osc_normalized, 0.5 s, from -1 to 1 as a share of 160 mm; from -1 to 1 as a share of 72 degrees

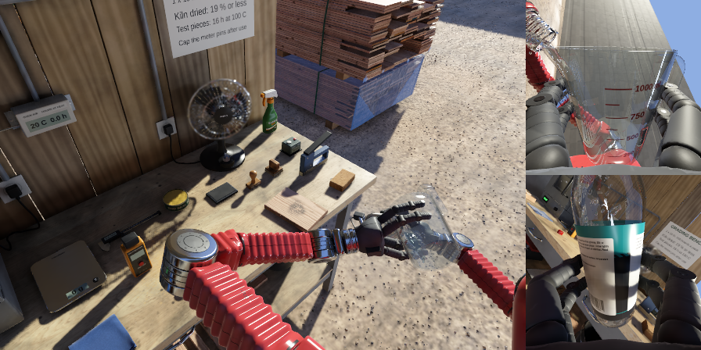R 609 0 1044, 16 96 21, 70 -26 67, 64, tips 18 -42 146, 18 38 146, -18 39 146, -18 -42 146. L 428 1 1232, 7 -97 23, 5 23 97, 114, tips 18 62 148, 18 -68 148, -18 -61 147, -18 60 147. Camera -101 345 1822, 77 3 -64, 5 -100 0

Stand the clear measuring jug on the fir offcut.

[0.000, 0.000, 0.000, 0.000, 0.000, 0.000, 0.21, 0.000, 0.000, 0.000, 0.000, 0.000, 0.000, 0.000, 0.000, 0.000, 0.000, 0.000, 0.000, 0.037, 0.005, 0.025, -0.005, 0.054, -0.001, -0.58, 0.000, 0.000, 0.000, 0.000, 0.000, 0.000, 0.000, 0.000, 0.000, 0.000, 0.000, 0.000]
